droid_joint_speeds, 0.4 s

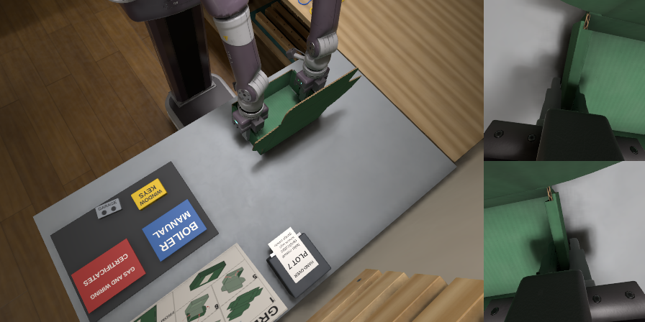R joints -14 72 -11 98 -10 18 23, 503 -90 854, 8 -3 -100, 0 -100 3, 17. L joints -5 69 -7 100 -5 14 9, 498 151 848, 8 1 -100, -1 -100 -1, 13. Torso joints 794. Base. Camera 777 -339 1607, -26 22 -94, 58 81 3

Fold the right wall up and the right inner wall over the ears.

[0.04, -0.09, 0.01, 0.09, 0.22, -0.06, -0.21, 0.93, 0.02, -0.05, 0.00, 0.05, 0.16, -0.02, -0.17, 0.92, 0.001, 0.000, 0.000, 0.000]
